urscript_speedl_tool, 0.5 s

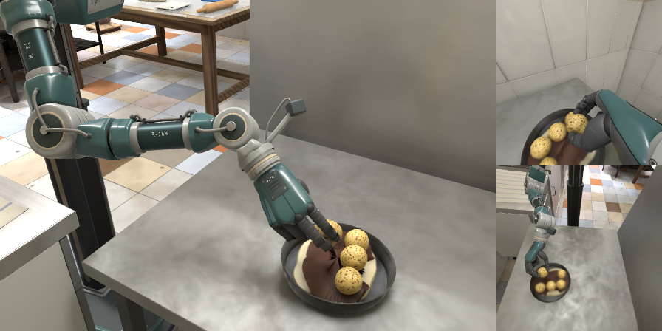R 128 456 525, 62 78 4, 14 -6 -99, 32, tips 15 24 125, 24 69 126, 7 72 125, -10 40 64, -21 39 58. Camera 573, 0 53 85, 100 0 0

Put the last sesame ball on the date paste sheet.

speedl(in_tool([-0.086, 0.020, 0.089, -0.02, -0.01, 0.01]), a=5)
rq_move(178)
set_thumb([0.000, 0.000, 0.000])
set_index([0.000, 0.000, 0.000])
set_middle([0.000, 0.000, 0.000])
set_ring([0.000, 0.000, 0.000])
set_little([0.000, 0.000, 0.000])
